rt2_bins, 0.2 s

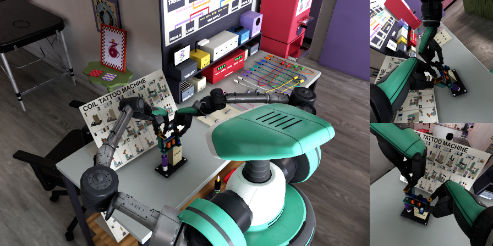R 464 -151 1061, 3 44 -90, 100 1 4, 3, tips 15 34 124, 16 59 126, 7 44 63, -10 43 56, -22 42 51. L 485 -74 1102, 0 -4 -100, -9 99 -4, 0, tips 3 -38 125, 26 -56 126, 7 -44 72, -9 -40 65, -21 -40 57. Base. Camera -223 566 1950, 51 -56 -65, -74 -67 0

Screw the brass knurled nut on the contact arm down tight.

0 128 128 128 128 128 128 255 128 128 128 128 128 128 128 128 128 128 128 128 128 128 128 128 128 128 128 128 128 245 133 131 128 124 125 128 128 128 128 128 128 128 128 128 128 128 128 128
